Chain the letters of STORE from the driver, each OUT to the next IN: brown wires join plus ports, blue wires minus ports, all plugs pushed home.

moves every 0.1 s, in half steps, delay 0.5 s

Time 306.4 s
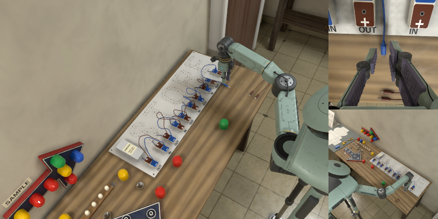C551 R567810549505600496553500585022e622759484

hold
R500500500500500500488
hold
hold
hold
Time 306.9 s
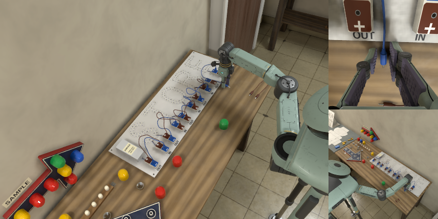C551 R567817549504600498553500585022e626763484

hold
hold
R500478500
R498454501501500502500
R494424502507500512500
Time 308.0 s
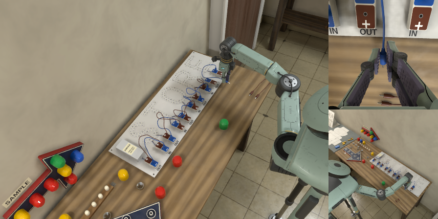C551 R566805549498600501553500585011e627759483

R427538521532502550500e542606493
R441568520525502544500
R461576515518500532500
R476564509511500517500
R487550505505500507500
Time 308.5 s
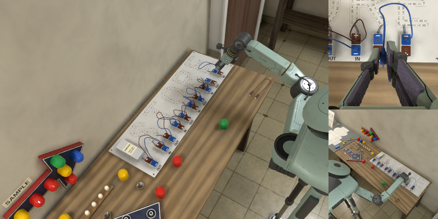C551 R554785552457586528554499584011e643759478

R494526502
R498510501
hold
hold
hold
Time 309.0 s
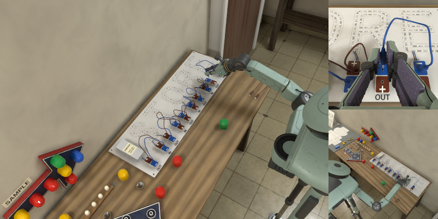C551 R543801556436564542555500583011e651783476

hold
R502504499
R503508497
R503508497
R502508499
R500510500
R500510500
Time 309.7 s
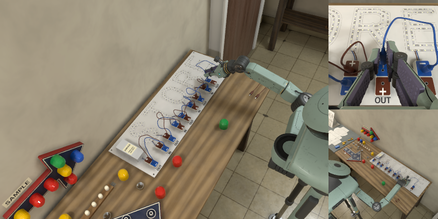C551 R542803556436564542555500584011e650785476

R500506500
R502504499
R502504499
hold
hold
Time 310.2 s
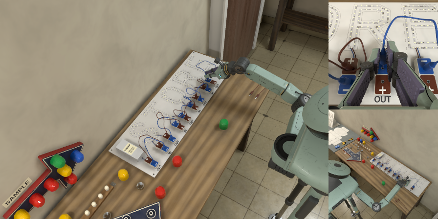C551 R543805556436564542555500584011e651786475

R505502496496500495500
R509500495492500490500
R507502495486500480500
R506504498482500470500
R502504499478500464500
R500504500474500460500
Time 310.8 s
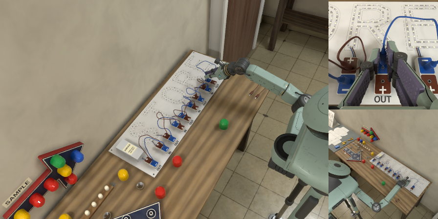C551 R543806556436564542555500584011e651787475

R497504503474500459500
R495502504475500462500
R497502503482500470500
R496500501488502479494
R498500501494502489494
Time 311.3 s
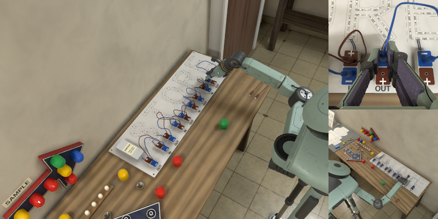C551 R545806555447578535555500584012e644776479

R500500500499500496494
hold
hold
hold
R504500499505500507500
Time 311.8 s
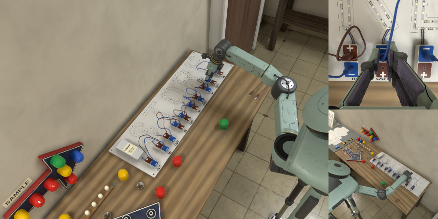C551 R544806555477596515555500584011e622764485

R505502496511500513500
R506504498508500510500
R502506499
R500512500
R500516500
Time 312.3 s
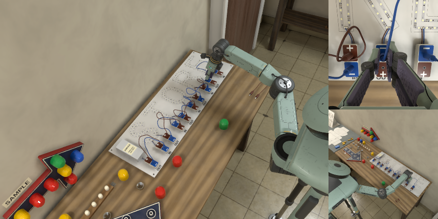C551 R543806555478596515555500584011e621763485

R500522500
R502528499
R503530501
R503530501
hold
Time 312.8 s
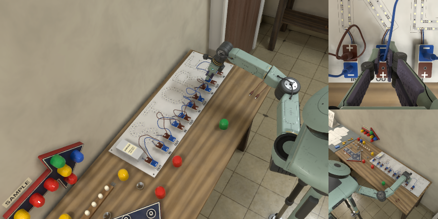C551 R544807555472594520555499584011e628765484

hold
R500514500
R500498500
R502496499
R502494499
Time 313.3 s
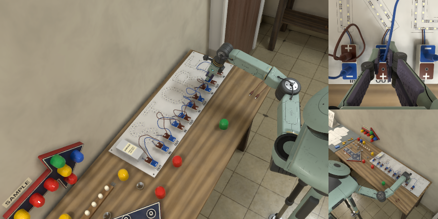C551 R544808555471594520555499584011e628766484

hold
hold
R502494499500500500510
R502494499500500500506
hold
hold
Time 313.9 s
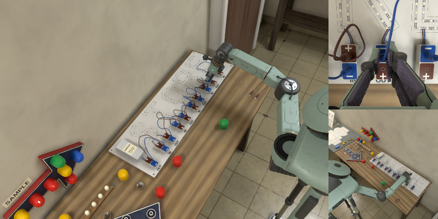C551 R544808555472594519555499584011e628766484

R502492499
R509472495
R517442489498502501505
R527414486498506501500
R532394484494516500500
R534394483487532500500
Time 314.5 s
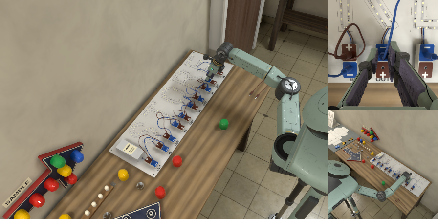C551 R544807555472594519555499584017e628766484

R543408484481546501500
R561430479478554500500
R576454474478558500500
R585472470480560499500
R585488470480560497500
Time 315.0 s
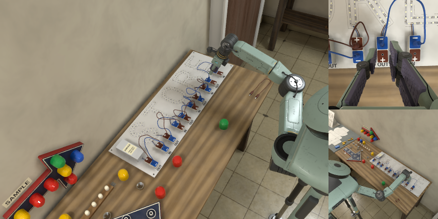C551 R550790552473594519560501580022e631757482

R586498472482562496500
R584508473483562496500
R581520472483564494500
R577534473483564494500
R570550476486562492500
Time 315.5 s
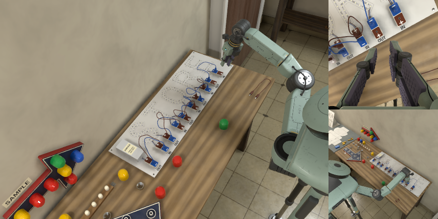C551 R567773546481597514590512541022e637745476

R564568478488560492500
R555580481489556493500
R546586485491550493500
R536588487493540494500
R524574491496526495500e523532498
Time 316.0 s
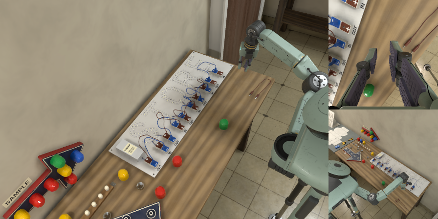C551 R589776538491599507598510482022e650742468

R515554494499512498500e517528500
R507532497
R504514499500500500500
hold
hold
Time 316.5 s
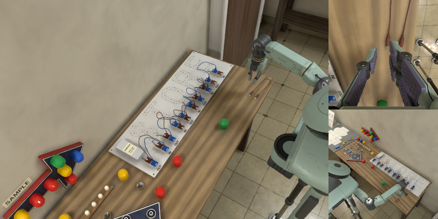C551 R602795533499600501580502440022e660747463

R501518502
R499538503
R499548503
R501546502500498500500
R503538501
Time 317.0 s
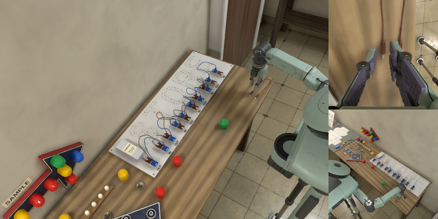C551 R605805532500600500574500433022e663751463

R501526502
hold
R499504498
R499500498500500500488
R500500500
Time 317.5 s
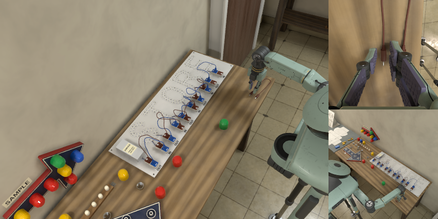C551 R605814533500600500575500433022e664756464

hold
hold
hold
hold
R498480501
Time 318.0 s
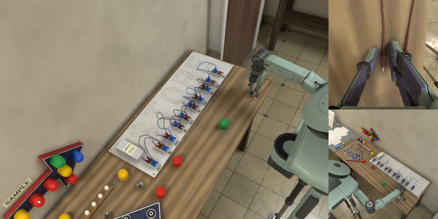C551 R605818533500600500575500434022e664757464

R498456501501498502500
R495426504505488507500
R494406507511474513500
R493398505518462519500
R493404505521454522500
R493408505526448524500
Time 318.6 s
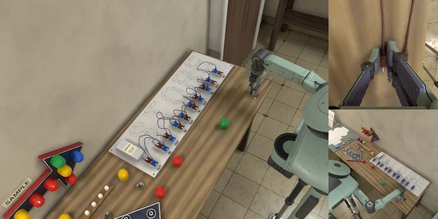C551 R605818533500600500575500434011e664757464

R493414505530446523500
R493418505536448521500
R492418507539448519500
R493420505541448519500
R493422505542450516500
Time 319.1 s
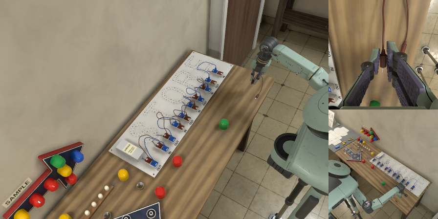C551 R604796534488599508586514452011e667751459

R493422505546454515500
R491422505549456511500
R493420505553458510500
R493418505552462508500
R489412506554466507500
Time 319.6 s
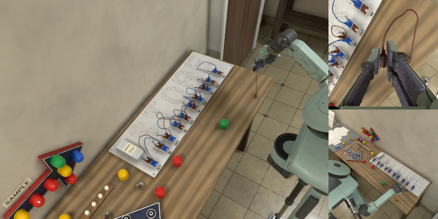C551 R602770535459587527591539511011e675756453

R481412505553470506500
R467426502547474506500
R452442499540480504500
R454472496529488502500
R464496496518494502500
